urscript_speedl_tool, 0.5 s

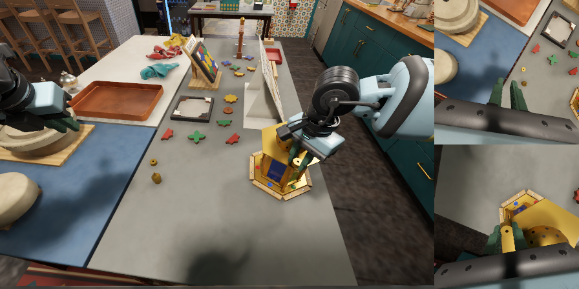R 213 381 292, 0 100 0, -55 0 84, 23. L -335 269 306, -7 90 42, 98 -1 20, 16. Base. Head 0 47. Camera 555, 0 73 68, 100 0 0

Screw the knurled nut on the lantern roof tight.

speedl(in_tool([0.001, -0.001, 0.000, 0.00, 0.01, 2.11]), a=5) # right
rq_move(254) # right
speedl(in_tool([0.000, 0.000, 0.000, 0.00, 0.00, 0.00]), a=5) # left
rq_move(217) # left
set_base([0.000, 0.000, 0.000])
set_head([0.00, 0.00])
